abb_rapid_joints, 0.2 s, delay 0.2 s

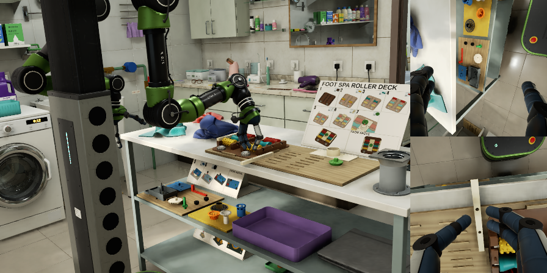R joints 1 -8 112 -41 -101 -99, 406 -298 76, 0 0 -100, 2 100 0, 21, tips 0 -20 145, 12 19 147, -12 19 146. L joints 0 -54 141 0 -95 0, 199 220 97, 53 0 -85, -85 0 -53, 126, tips 0 75 145, 12 -74 147, -12 -74 147. Torso joints 709. Base. Camera -756 -1405 509, 63 74 -24, 75 -66 -7
T_ROB_R: MoveAbsJ [1.3,-7.7,111.5,-40.7,-100.8,-99.1], vmax, fine, tool0;
T_ROB_R: g_MoveTo 21.4;
T_ROB_R: Set_thumb [0.0,-19.5,145.2];
T_ROB_R: Set_index [11.5,19.0,146.5];
T_ROB_R: Set_middle [-11.5,18.9,146.4];
T_ROB_L: MoveAbsJ [-0.4,-53.7,140.9,0.1,-95.0,0.2], vmax, fine, tool0;
T_ROB_L: g_MoveTo 126.1;
T_ROB_L: Set_thumb [0.0,75.2,145.4];
T_ROB_L: Set_index [11.5,-74.1,146.5];
T_ROB_L: Set_middle [-11.5,-74.1,146.5];
Set_torso [708.7];
Set_base [0.0,0.0,0.0];

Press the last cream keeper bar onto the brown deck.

T_ROB_R: MoveAbsJ [1.5,-7.7,108.3,-40.3,-98.3,-97.1], vmax, fine, tool0;
T_ROB_R: Set_thumb [0.0,-19.4,144.8];
T_ROB_R: Set_index [11.5,18.5,146.8];
T_ROB_R: Set_middle [-11.5,19.0,146.8];
Set_base [0.1,0.0,0.0];
